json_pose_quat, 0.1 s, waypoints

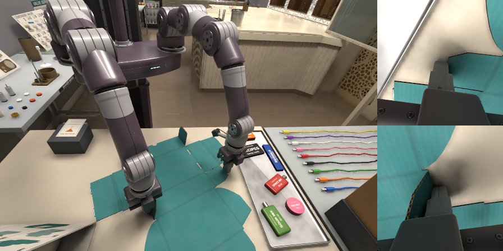R 543 -135 13, -1 -1 -100, 0 -100 1, 0. L 545 198 12, 0 0 -100, 0 -100 0, 0. Base. Camera 819 -176 581, -65 42 -64, 50 86 6
{"right": {"position": [0.543, -0.135, 0.013], "rotation": [0.006, 1.000, -0.001, -0.007], "gripper": 0.000}, "left": {"position": [0.545, 0.198, 0.012], "rotation": [0.002, -1.000, 0.000, 0.001], "gripper": 0.000}, "base": [0.000, 0.000, 0.000]}

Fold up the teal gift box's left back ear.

{"right": {"position": [0.543, -0.133, 0.013], "rotation": [-0.002, 1.000, 0.002, -0.006], "gripper": 0.005}, "left": {"position": [0.546, 0.195, 0.011], "rotation": [-0.001, -1.000, 0.001, 0.001]}, "base": [0.001, 0.000, 0.001]}
